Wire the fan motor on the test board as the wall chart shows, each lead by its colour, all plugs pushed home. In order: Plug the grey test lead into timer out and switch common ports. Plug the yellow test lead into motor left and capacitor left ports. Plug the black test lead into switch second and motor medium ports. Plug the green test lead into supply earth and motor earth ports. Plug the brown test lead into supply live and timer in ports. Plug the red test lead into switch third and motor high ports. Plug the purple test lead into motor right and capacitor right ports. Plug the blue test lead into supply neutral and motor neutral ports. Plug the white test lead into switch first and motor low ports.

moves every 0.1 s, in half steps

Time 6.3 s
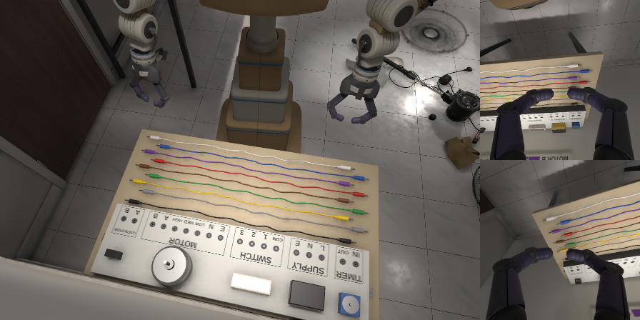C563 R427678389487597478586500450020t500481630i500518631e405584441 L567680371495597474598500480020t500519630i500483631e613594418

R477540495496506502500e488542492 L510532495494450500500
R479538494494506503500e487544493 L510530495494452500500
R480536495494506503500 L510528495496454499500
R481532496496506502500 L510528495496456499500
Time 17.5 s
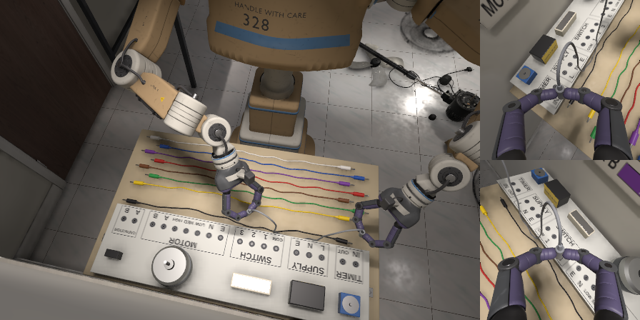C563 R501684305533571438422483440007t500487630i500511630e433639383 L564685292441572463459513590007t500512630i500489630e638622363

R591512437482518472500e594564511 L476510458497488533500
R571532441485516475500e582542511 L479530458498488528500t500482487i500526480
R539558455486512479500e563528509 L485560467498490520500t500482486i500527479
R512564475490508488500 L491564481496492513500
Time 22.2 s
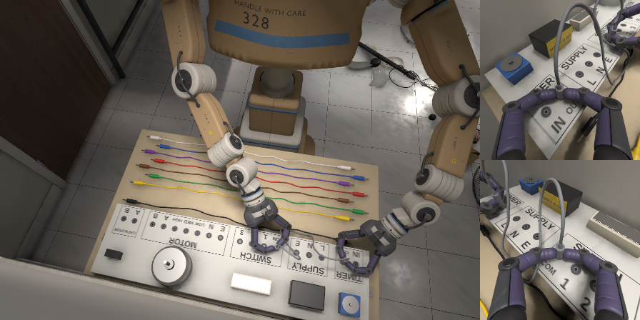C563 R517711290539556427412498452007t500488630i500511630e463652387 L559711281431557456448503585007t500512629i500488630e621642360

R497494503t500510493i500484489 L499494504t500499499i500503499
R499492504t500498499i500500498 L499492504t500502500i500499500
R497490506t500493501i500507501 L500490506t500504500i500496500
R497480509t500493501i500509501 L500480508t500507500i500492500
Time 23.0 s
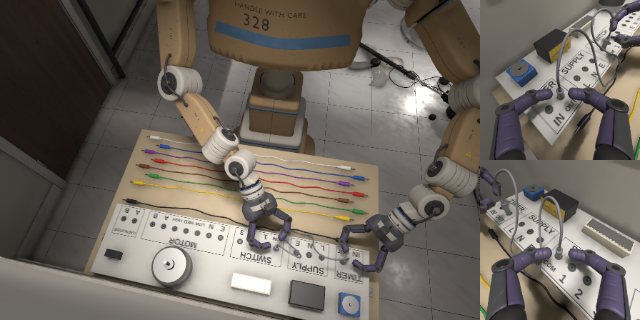C563 R515702292538557427412498452023t500480630i500520631e452653388 L562702283432559456448503585022t500520629i500482630e629637363

R481428535501498501500e449496502 L525426520500502497500e541454508
R459428547510490512500e443480496 L526436522499510483500
R434436556519482526500e453472489 L521452522500520467500t500499501
R412450557523478535500e464468486 L516458523501524460500
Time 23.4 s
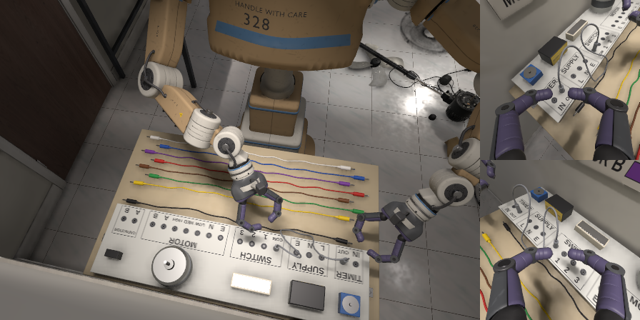C563 R507688302536565434416492446021t500481630i500519631e439651388 L567689287437566460455510589021t500520630i500482630e636626363

R402470556524478536500e471458481 L517464529501524457500
R399480553524478536500e468442476 L513470536501524457500
R397488552525478537500e462426473 L509480544501524457500
R394494552527478536500e454412476 L503492547501526457500
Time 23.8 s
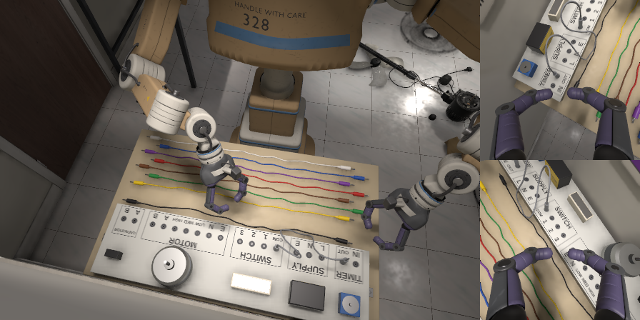C563 R485684313526583450430481431021t500481630i500519631e430641385 L571684295454583470475520595021t500519630i500482630e635615360

R394500549527478536500e448398482 L498502547501524457500
R391504549527480536500e453396489 L493514546500524456500
R390506548527480536500e466408496 L492522541500524456500
R393510548525478534500e476424499 L490526537501524457500
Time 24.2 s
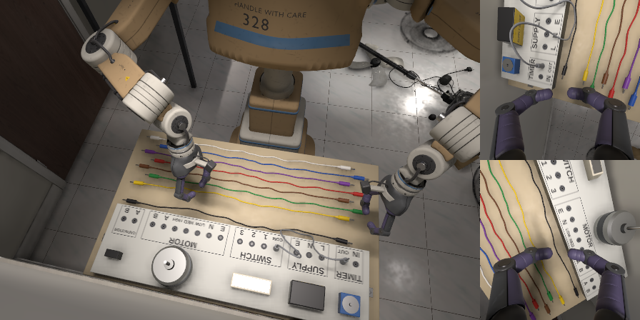C563 R462686324509594468448477418021t500481630i500519631e419621383 L571688304477594476500524597021t500519630i500482630e627610355

R396514545524480536500e489436498 L490530534500524459500
R394520546525480537500e497446497 L488536530498524458500e418498471
R396524545524478536500e503450497 L488538527500524456500e403488470
R397528544524478536500e511456494 L488538522500524456500e393484474
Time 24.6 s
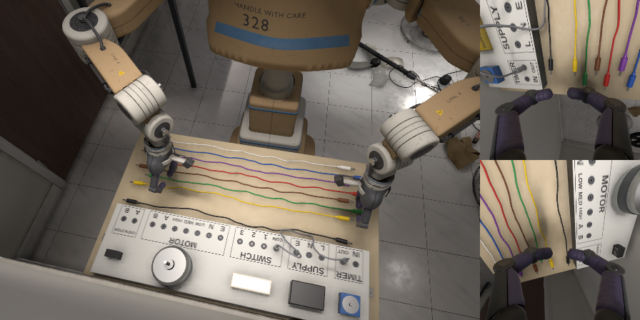C563 R439691333487598484468481407021t500481630i500519631e416609384 L569696310503598478525520595021t500519630i500482630e611609348

R400536543524480536500e521468489 L491544522498522458500e392498484
R404542542524480536500e525490485 L492544517498522458500e388516491
R409550539521478536500e526518483 L493544513500524459500e385522500
R430564531520480535500 L496542510500522462500e393530510
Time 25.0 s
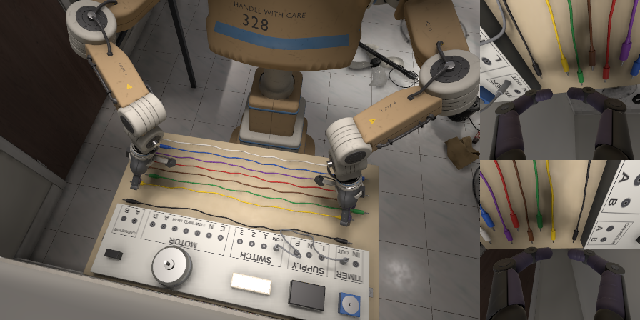C563 R416701342463593497487491401021t500481630i500519631e420606382 L568706313529592475546509588021t500519630i500482630e588611346

R453568522517484529500 L496536507497518468500
R474550514512488519500 L497524506498512479500
R489528509506492511500 L500512506500508489500
R500508506 L503502506500504494500
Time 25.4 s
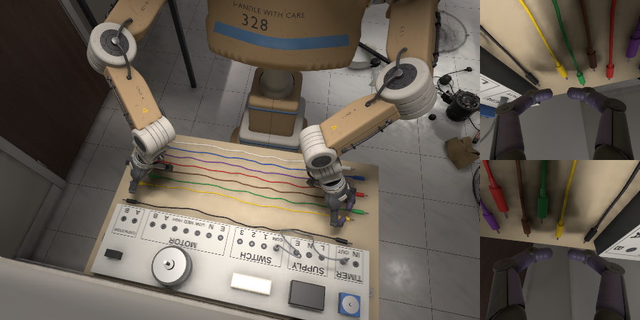C563 R408712344449586501497499400021t500481630i500519631e426616379 L567711313542586471555501583021t500519630i500482630e575616349

R504500504500500503500
L501498501
hold
hold
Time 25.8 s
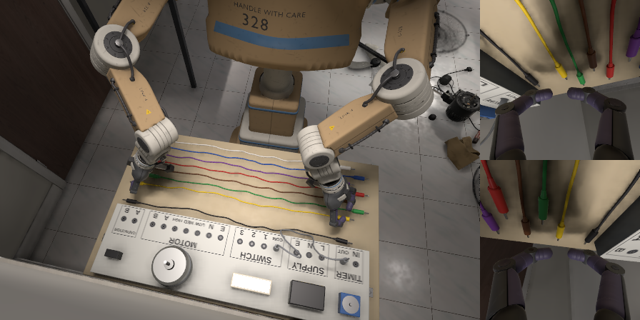C563 R409712344448586501497500400021t500481630i500519631e427616379 L567712313543586471556500583021t500519630i500482630e574617349

hold
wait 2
L506498503
R503498503
hold
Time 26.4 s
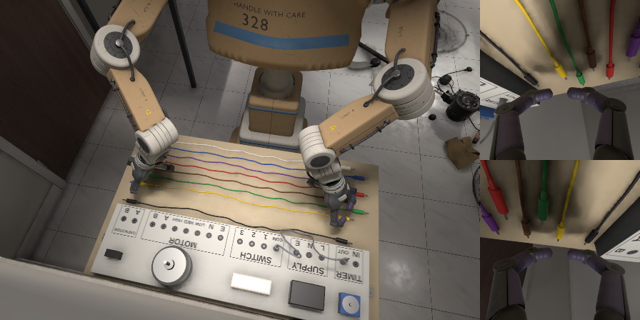C563 R409712344448586501497500400021t500481630i500519631e427616379 L568712313543586471556500583021t500519630i500482630e574617349

L503498503
hold
R502498504 L502500504
R503518503499500507500 L500520506497500494500
R504538504501500514500 L500542506491500489500
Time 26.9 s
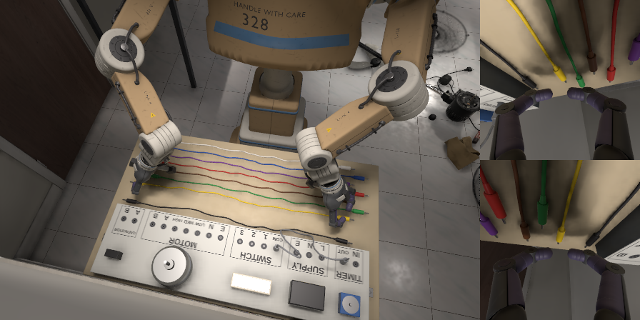C563 R409716345446584501497499400021t500481630i500519631e429618378 L568715314545584470556500583021t500519630i500482630e573619349

R504542504501500517500 L500546506490500488500
R504534501501500514500 L502536504491500489500
R503524503500498508500 L500526503494500492500
R502514504 L500516503
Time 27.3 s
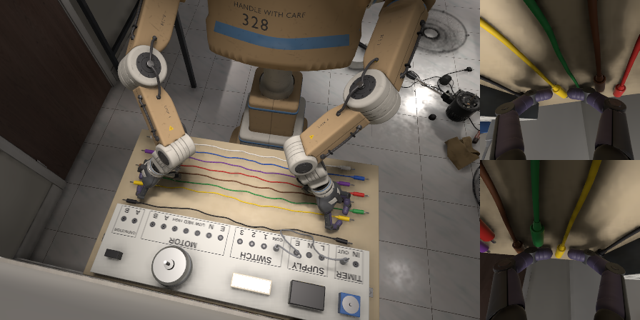C563 R409723345439579502498500400021t500481630i500519631e438628377 L568723314551579466555500583021t500519630i500482630e564629355

R502506504499500501500 L502506504
hold
Lt500501500
hold
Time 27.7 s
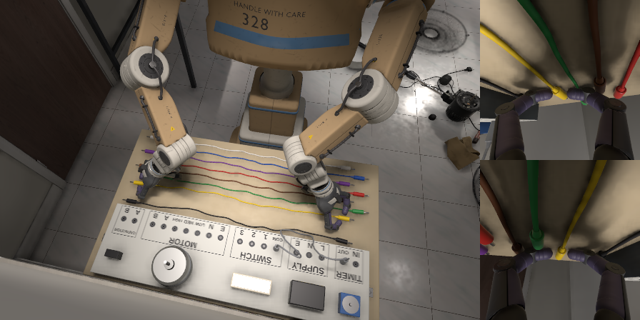C563 R409723345438579501497500400021t500481630i500519630e439630377 L568723314551579466556500583020t500518629i500482630e564630355

hold
Rt500504500i500495500 Lt500496501i500504501
hold
Li500504501
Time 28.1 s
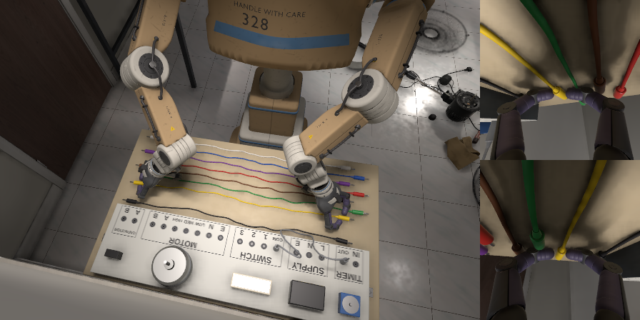C563 R409723345438579501497500400014t500484629i500515630e439630377 L568723314551579466556500583015t500516630i500484630e564630355

Rt500503500i500495500 Lt500497500i500505500
Lt500497500i500505500
Rt500503501i500496501 Lt500497500i500505500
Rt500501499i500496498 Lt500495497i500509495
